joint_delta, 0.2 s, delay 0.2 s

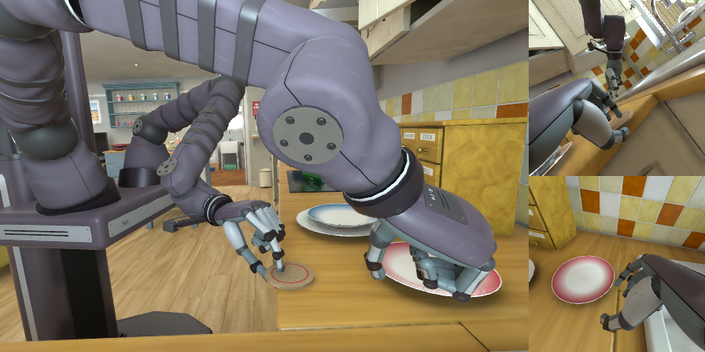R joints 39 47 32 71 -8 32 -12, 731 -375 56, 2 47 -88, 100 -5 0, 38, tips 15 5 139, 15 80 141, 7 35 80, -9 33 70, -22 32 63. L joints -19 73 33 106 10 -70 -51, 549 -295 10, 59 -40 -71, -59 39 -71, 9, tips 15 -23 139, 15 -60 141, 7 -35 80, -9 -32 70, -22 -32 63. Torso joints 466. Camera 611 -695 231, -16 97 -17, 99 16 -4

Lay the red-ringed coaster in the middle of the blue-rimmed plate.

R500500500500500500500501t500500500i500500500m500499500r500500499l500499500 L501502498493497506501499t500498500i500503500m500500500r500500499l500500500
